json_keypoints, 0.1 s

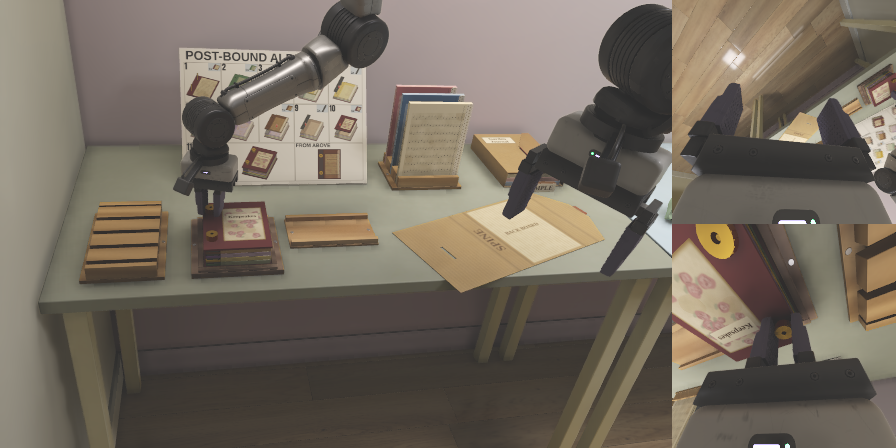R 221 -431 70, 0 0 -100, 36 -93 0, 20. L 473 183 390, 9 -14 -99, -24 -96 12, 94. Base. Camera 1021 177 693, -77 -33 -54, -45 89 9
{"right": {"points": [221.1, -430.9, 190.1, 213.8, -412.4, 70.1, 228.1, -449.3, 70.1]}, "left": {"points": [462.3, 199.7, 507.9, 459.7, 127.7, 396.3, 486.5, 237.7, 382.9]}, "base": [0.0, 0.0, 0.000]}

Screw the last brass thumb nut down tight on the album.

{"right": {"points": [221.3, -429.0, 189.0, 220.2, -412.0, 69.1, 222.1, -445.8, 69.0]}, "left": {"points": [461.9, 199.7, 507.5, 459.2, 127.7, 395.9, 486.1, 237.6, 382.5]}}
